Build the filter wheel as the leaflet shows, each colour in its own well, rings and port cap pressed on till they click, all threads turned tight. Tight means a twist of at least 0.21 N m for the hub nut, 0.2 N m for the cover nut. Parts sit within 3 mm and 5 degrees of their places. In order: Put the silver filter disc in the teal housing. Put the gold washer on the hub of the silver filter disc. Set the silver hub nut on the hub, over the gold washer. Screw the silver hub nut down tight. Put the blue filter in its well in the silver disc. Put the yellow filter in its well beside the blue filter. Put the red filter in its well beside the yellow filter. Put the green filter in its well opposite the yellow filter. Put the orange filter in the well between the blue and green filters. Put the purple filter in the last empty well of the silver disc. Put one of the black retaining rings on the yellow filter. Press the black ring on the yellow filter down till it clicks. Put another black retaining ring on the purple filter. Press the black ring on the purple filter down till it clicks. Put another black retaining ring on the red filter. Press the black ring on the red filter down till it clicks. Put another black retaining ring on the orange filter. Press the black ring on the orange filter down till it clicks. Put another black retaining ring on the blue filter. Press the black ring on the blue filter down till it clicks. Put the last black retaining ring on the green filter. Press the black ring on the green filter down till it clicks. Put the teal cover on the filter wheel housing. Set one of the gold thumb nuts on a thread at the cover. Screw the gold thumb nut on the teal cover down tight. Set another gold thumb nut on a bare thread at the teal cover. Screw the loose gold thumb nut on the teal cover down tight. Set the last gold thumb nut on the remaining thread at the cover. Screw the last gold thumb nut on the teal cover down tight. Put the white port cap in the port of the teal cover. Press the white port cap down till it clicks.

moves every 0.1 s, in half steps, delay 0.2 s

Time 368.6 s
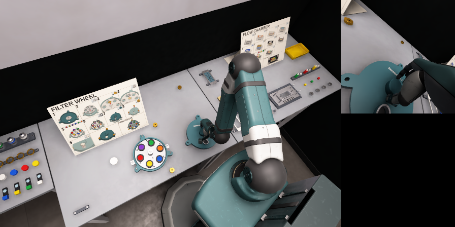C561 R567766370509600502475500597032t516514624i515579626m506543574e569629368

R494502494518452468500
R494502494522454467500
R495504493525456470500
R497504492525466474500
R498502494520476480500
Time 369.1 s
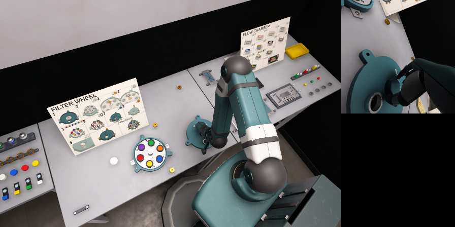C561 R567766369535588533432500573032t516514624i515579626m506544574e564637369

R499502496511486490500
hold
hold
hold
R503500501495506504500
